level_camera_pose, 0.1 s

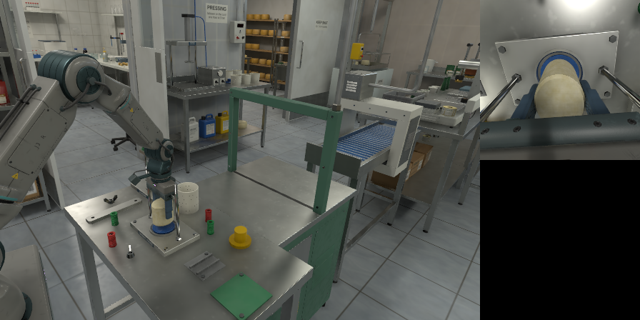R -234 575 881, -1 100 1, -71 -1 71, 58. Base. Camera 663, 2 40 92, 100 -4 0
R441644470499600501429499571058 B500500500

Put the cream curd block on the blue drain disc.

R441645470499600501429499571056
